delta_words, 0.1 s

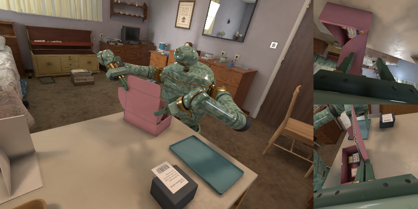R -117 336 828, 65 60 -46, -58 0 -81, 3. L 71 383 698, -63 62 47, -59 0 -81, 62. Base. Camera 550, 6 45 89, 99 -13 0

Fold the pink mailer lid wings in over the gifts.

R right 1 down 1 near 1 cw 1 close 3 L left 23 away 17 tipaway 0 open 1 B500500500
